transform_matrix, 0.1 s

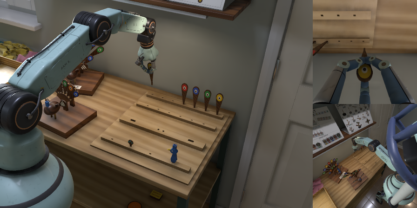R 742 -23 164, 24 0 -97, 48 87 12, 0, tips 0 -6 145, 5 3 146, -10 5 146. Base. Camera -496 -694 919, 74 38 -56, 47 -88 3
matrix: -0.843 0.481 0.240 0.742 0.496 0.868 0.002 -0.023 -0.207 0.121 -0.971 0.164; gripper: 0.000; thumb: 0.000 -0.006 0.145; index: 0.005 0.003 0.146; middle: -0.010 0.005 0.146
base: 0.000 0.000 0.000

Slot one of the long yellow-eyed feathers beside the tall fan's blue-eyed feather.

matrix: -0.844 0.481 0.239 0.717 0.495 0.869 0.002 0.004 -0.207 0.120 -0.971 0.180; gripper: 0.025; thumb: 0.000 0.014 0.132; index: -0.023 -0.013 0.122; middle: 0.018 -0.010 0.124
